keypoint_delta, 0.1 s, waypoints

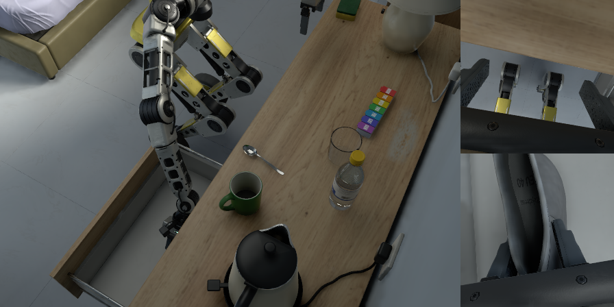R -218 1388 503, -27 80 -53, -90 0 45, 39. L 229 960 1113, 0 100 0, -49 0 -87, 110. Camera 1850, -2 84 54, 100 3 0

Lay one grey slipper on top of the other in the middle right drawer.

R501499501535501482464500517 L500499500
